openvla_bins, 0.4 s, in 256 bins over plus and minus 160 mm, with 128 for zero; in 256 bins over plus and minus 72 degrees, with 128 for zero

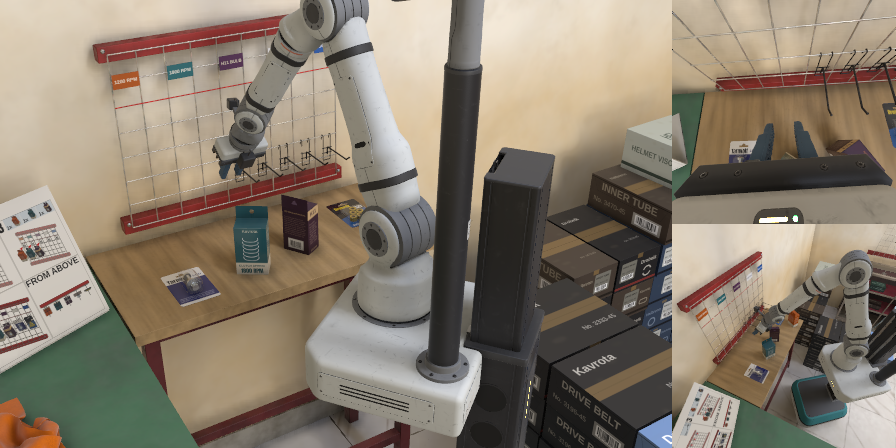R -245 -123 1863, -33 50 80, 84 -24 49, 28. Camera 1018, -1 -87 -48

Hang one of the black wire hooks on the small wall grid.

148 115 200 134 127 136 66
